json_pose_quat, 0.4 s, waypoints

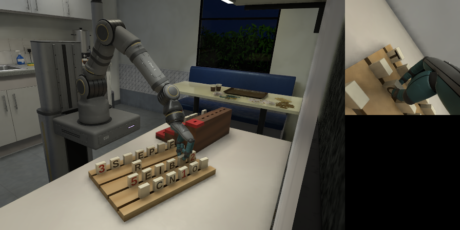R 537 -39 902, -5 -20 -98, 97 -26 0, 2, tips 13 29 104, 13 50 105, 6 37 60. Base. Camera 842 -627 1274, -48 81 -32, 85 52 4
{"arm": {"position": [0.537, -0.039, 0.902], "rotation": [0.065, 0.788, 0.606, -0.084], "gripper": 0.002, "thumb": [0.013, 0.029, 0.104], "index": [0.013, 0.050, 0.105], "middle": [0.006, 0.037, 0.060]}, "base": [0.000, 0.000, 0.000]}

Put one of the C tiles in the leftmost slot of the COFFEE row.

{"arm": {"position": [0.537, -0.039, 0.919], "gripper": 0.000, "thumb": [0.013, 0.035, 0.102], "index": [0.014, 0.042, 0.103], "middle": [0.005, 0.037, 0.056]}}
